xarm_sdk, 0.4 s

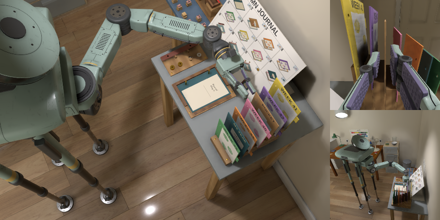R 786 -91 999, 26 -97 0, -97 -26 0, 18. Base. Camera 425 -567 2198, 5 37 -93, 98 -22 -3
arm.set_servo_cartesian([785.7, -91.2, 998.5, -102.4, -89.8, -152.8])
arm.set_gripper_position(131)
base.move(0.0, 0.0, 0.0)

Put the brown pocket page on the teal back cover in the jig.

arm.set_servo_cartesian([793.4, -122.0, 986.6, -5.9, -89.6, -249.2])
base.move(0.1, 0.0, 0.0)
